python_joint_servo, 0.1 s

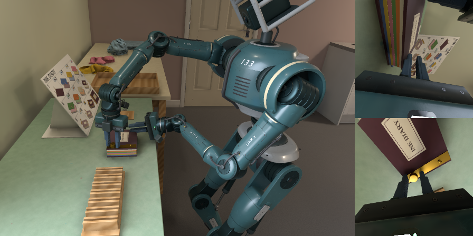R joints 101 8 -130 64 -61 62 164, 559 -78 55, 1 -1 -100, -88 48 -1, 29. L joints 24 -7 -69 84 -45 -52 -22, 472 -187 56, 90 -38 -23, 21 -8 97, 11. Torso joints 396. Base. Camera 572 801 604, -26 -86 -45, -96 26 5
right.servo_j([1.756, 0.135, -2.269, 1.122, -1.070, 1.080, 2.862])
right.gripper.move(0.029)
left.servo_j([0.423, -0.121, -1.203, 1.462, -0.794, -0.913, -0.382])
left.gripper.move(0.011)
torso.move(0.396)
base.move(0.000, 0.000, 0.000)

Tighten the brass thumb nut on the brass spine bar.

right.servo_j([1.755, 0.135, -2.269, 1.120, -1.070, 1.080, 2.857])
left.servo_j([0.424, -0.121, -1.202, 1.454, -0.783, -0.909, -0.383])
left.gripper.move(0.012)
